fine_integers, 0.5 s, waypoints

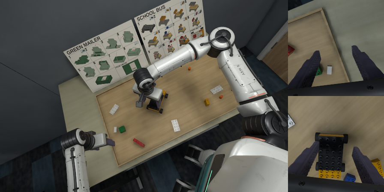R 468 -238 93, 0 0 -100, 100 0 0, 78. L 587 61 94, 0 0 -100, 78 63 0, 73. Base. Camera 270 -27 811, 32 -29 -90, -88 -43 -17
46810,-23821,9328,-22246,-22165,-10,7763,58744,6111,9384,13530,28335,20,7332,0,0,0

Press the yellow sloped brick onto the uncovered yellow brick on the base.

55098,-28082,9449,-27578,-15066,-85,7763,58743,6110,9352,13531,28338,19,7332,-2,-4,3
